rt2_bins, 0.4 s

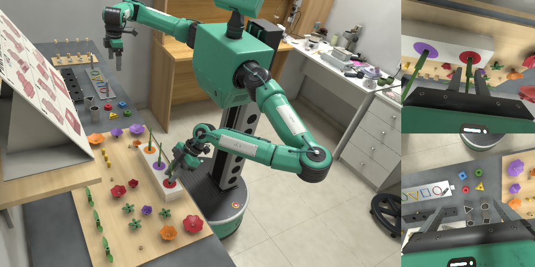R 496 -264 267, 0 0 -100, 2 100 0, 110. L 485 342 102, 57 0 -82, 1 100 0, 28. Base. Camera 880 1002 922, -47 -63 -62, -86 50 15

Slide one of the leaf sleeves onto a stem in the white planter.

0 128 128 128 128 128 128 0 130 129 206 128 134 128 190 128 128 128
